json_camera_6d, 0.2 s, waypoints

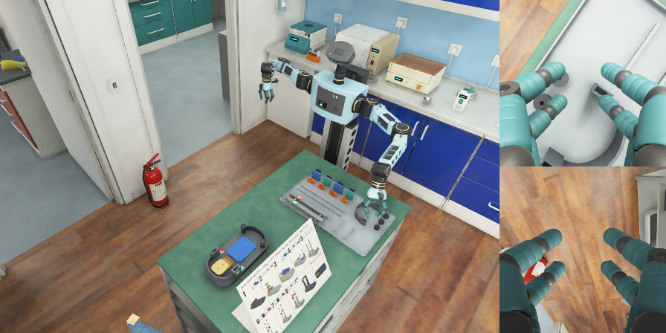R 110 -455 2201, 1 74 67, 51 57 -64, 37, tips 19 -26 131, 19 27 131, -19 27 131, -19 -27 131. L 590 228 1562, -9 97 22, -99 -12 12, 32, tips 18 24 131, 19 -24 131, -19 -24 131, -19 25 131. Base. Camera 1314, -1 -74 -67
{"right": {"position": [0.110, -0.455, 2.201], "rotation": [0.858, -0.348, 0.377, 0.513, 0.574, -0.638], "gripper": 0.037, "thumb": [0.019, -0.026, 0.131], "index": [0.019, 0.027, 0.131], "middle": [-0.019, 0.027, 0.131], "ring": [-0.019, -0.027, 0.131]}, "left": {"position": [0.590, 0.228, 1.562], "rotation": [-0.145, 0.210, -0.967, -0.986, -0.115, 0.123], "gripper": 0.032, "thumb": [0.018, 0.024, 0.131], "index": [0.019, -0.024, 0.131], "middle": [-0.019, -0.024, 0.131], "ring": [-0.019, 0.025, 0.131]}, "base": [0.000, 0.000, 0.000]}

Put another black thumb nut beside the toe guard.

{"right": {"position": [0.110, -0.455, 2.201], "rotation": [0.858, -0.349, 0.376, 0.513, 0.574, -0.638], "gripper": 0.037, "thumb": [0.019, -0.027, 0.131], "index": [0.019, 0.027, 0.131], "middle": [-0.019, 0.027, 0.131], "ring": [-0.019, -0.027, 0.131]}, "left": {"position": [0.622, 0.267, 1.556], "rotation": [-0.001, 0.211, -0.978, -1.000, 0.008, 0.003], "gripper": 0.032, "thumb": [0.018, 0.025, 0.131], "index": [0.019, -0.024, 0.131], "middle": [-0.019, -0.024, 0.131], "ring": [-0.019, 0.025, 0.130]}, "base": [0.000, 0.000, 0.000]}
